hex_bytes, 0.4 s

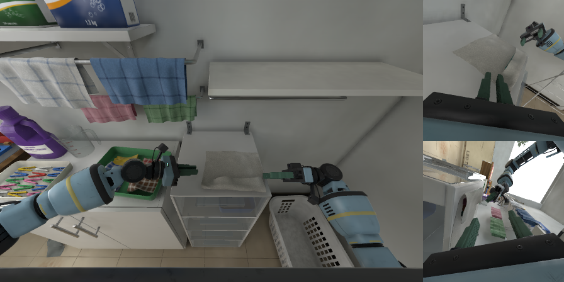R 215 447 294, -100 0 0, 0 -86 -52, 62. L -70 463 330, 86 42 29, 37 -12 -92, 13. Base. Head 0 43. Camera 1397, 0 68 73, 100 0 0

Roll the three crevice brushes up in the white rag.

82E7DF8617FE7FB4D3698800800800800800800E26800800800800800
